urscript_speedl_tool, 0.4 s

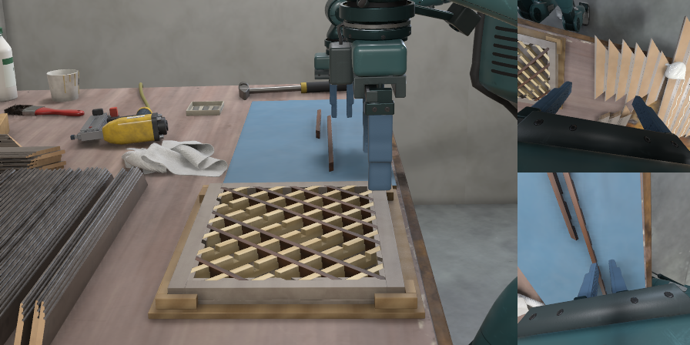R 156 434 1759, -1 100 1, 100 1 -7, 20. L 106 250 815, 0 100 1, -8 1 -100, 110. Base. Camera 516, -1 30 95, 100 4 0

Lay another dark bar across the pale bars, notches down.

speedl(in_tool([-0.001, -0.002, 0.007, 0.00, 0.00, 0.00]), a=5) # right
rq_move(208) # right
speedl(in_tool([0.000, 0.000, 0.000, 0.00, 0.00, 0.00]), a=5) # left
rq_move(0) # left
set_base([0.000, 0.000, 0.000])
